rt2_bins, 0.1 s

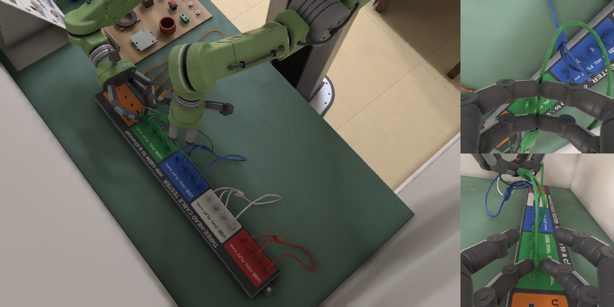R 595 -88 80, 26 94 -22, 96 -23 14, 32, tips 18 -24 147, 18 24 147, -18 11 147, -18 -11 147. L 577 30 128, 5 -10 -99, 87 48 0, 0, tips 18 8 131, 18 -5 131, -18 -6 131, -18 7 131. Base. Camera 856 308 980, -32 -17 -93, -61 79 6

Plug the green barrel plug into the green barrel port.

0 128 128 128 128 128 128 189 128 128 128 128 128 128 128 126 127 128 130 127 128 128 128 128 128 128 255 128 128 128 128 128 128 128 128 128 128 128 128 128 128 128
